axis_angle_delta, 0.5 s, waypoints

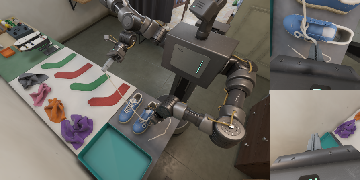R 544 -269 466, 96 8 -26, -8 -82 -56, 1. L 465 4 98, 2 -26 -97, -100 -8 0, 2. Base. Camera 767 147 920, -41 -39 -83, -65 76 -4

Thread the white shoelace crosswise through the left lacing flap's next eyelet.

right position: 0.0 0.0 0.0; gripper: 0.0
left position: 0.0 0.0 0.0; rotation: -0.61 -0.79 0.07 0.1; gripper: 1.2
base: 0.0 0.0 0.1
